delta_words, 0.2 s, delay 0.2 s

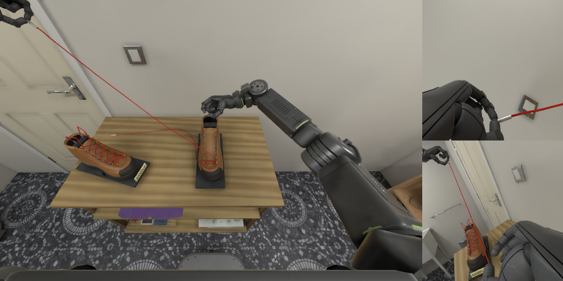R -19 380 436, -65 43 -63, -70 0 72, 6, tips 15 26 90, 15 53 92, 5 36 62, -8 34 55, -18 33 50. L -487 116 513, 2 83 56, -52 48 -70, 0, tips 15 -32 91, 17 -44 92, 5 -37 54, -9 -35 48, -18 -34 44. Base. Head 0 50. Camera 713, 0 77 64, 100 0 0

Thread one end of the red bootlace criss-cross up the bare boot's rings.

R left 2 tipaway 0t500500500i500500501m500500500l500500500 L left 2 up 1 away 1 tipaway 0t501496497i500505497m500500500r500500500l500500500 B500500500 E500500
